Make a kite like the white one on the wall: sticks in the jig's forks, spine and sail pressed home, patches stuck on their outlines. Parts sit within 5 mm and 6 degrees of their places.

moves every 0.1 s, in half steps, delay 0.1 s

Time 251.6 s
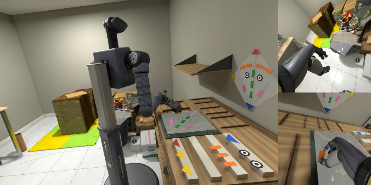C515 R572631532527593526587488452016t514525624i515569625m507544574r490540566l479539559e504588458 L439578652500600500572500431033t515477625i524429626m506429625r490460566l479461559e379516626

R515494494
R534494487
R548496483e532494491
R537504488
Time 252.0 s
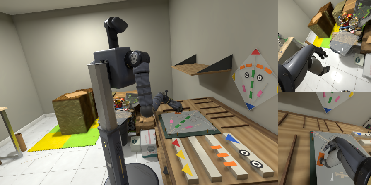C515 R576630531527593526587488452016t515526624i515569625m507544574r490540566l479539559e505588457 L439578652500600500572500431033t515477625i524429626m506429625r490460566l479461559e379516626

R518510494
R503510498
hold
Rt499500500
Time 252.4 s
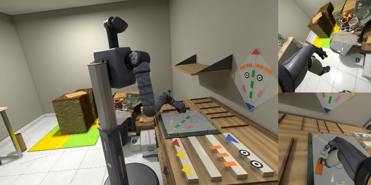C515 R581631529527593526587488452016t516526624i515569625m507544574r490540566l479539559e509587456 L439577652500600500572500431033t515477625i524429626m506429625r490460566l479461559e379516626

R500504500
R501500497t498499500
R500484493
R501466481500504500500
